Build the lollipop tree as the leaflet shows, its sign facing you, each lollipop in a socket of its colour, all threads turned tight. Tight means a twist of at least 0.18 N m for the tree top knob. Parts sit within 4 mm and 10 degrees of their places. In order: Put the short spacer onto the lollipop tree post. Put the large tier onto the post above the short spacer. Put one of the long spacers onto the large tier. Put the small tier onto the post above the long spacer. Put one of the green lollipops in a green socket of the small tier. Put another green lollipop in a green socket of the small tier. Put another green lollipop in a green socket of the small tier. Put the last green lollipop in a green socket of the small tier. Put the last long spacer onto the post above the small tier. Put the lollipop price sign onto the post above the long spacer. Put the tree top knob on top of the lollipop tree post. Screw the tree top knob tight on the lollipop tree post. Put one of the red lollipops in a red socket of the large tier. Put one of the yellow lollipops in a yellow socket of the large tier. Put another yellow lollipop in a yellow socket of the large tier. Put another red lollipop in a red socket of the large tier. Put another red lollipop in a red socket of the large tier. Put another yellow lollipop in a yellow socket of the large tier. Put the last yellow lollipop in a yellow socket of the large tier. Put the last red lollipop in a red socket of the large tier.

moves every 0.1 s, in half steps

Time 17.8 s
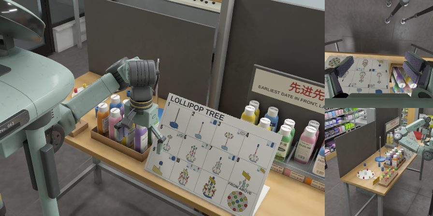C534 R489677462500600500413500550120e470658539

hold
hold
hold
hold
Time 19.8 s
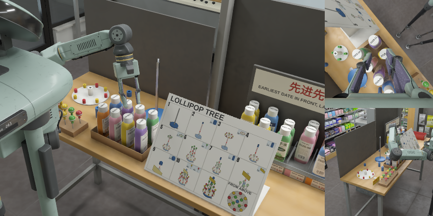C534 R478684539517593468405507468038e385664559

R491500607485478495500e475504493
R492502609485476495500e488516498
R495508610484474492500
R497514609483472490500
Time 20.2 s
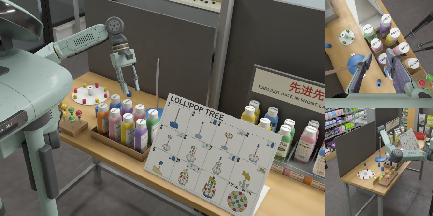C534 R476685562528587460413506451038e381668559

R497524605485468489500
R498534602487466488500
R495540599488468487500
R494546597489470489500
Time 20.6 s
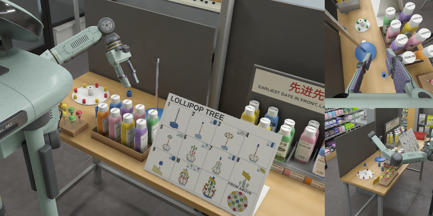C534 R474692585545579459427506431038e380676559

R493550595491470493500
R493552595491472495500
R493552594493476494500
R491552596493476494500
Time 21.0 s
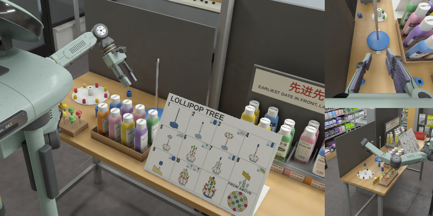C534 R472703607557573463443503418038e383682560

R491552596493478494500
R490552593494480496500
R492546577495482498500
R497538557497486497500
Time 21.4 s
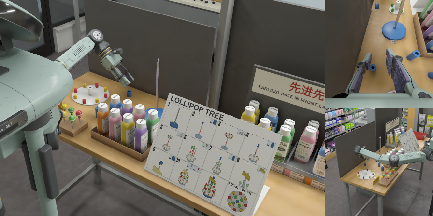C534 R469714626565569468456500410038e395684563

R502534532
R504532511
R505520502
hold
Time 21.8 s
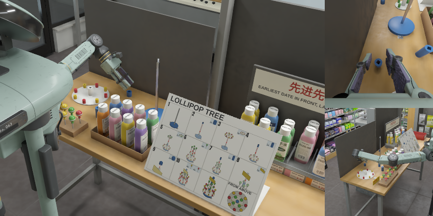C534 R468720630567568470459500409038e399686563

hold
hold
R503512501
R503524501
